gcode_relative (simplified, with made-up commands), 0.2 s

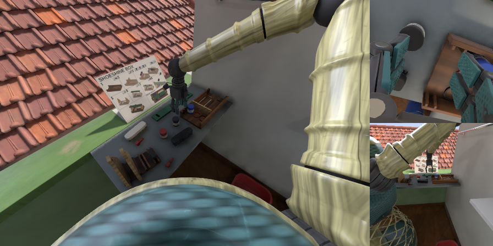R 674 3 124, 1 -1 -100, 78 -63 1, 66. Base. Camera 128 -4 610, 66 -3 -75, -5 -100 0

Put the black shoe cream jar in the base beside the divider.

G91 G1 X-18.3 Y19.8 Z-6.2 A-0.1 B-0.1 C1.0 S73.1
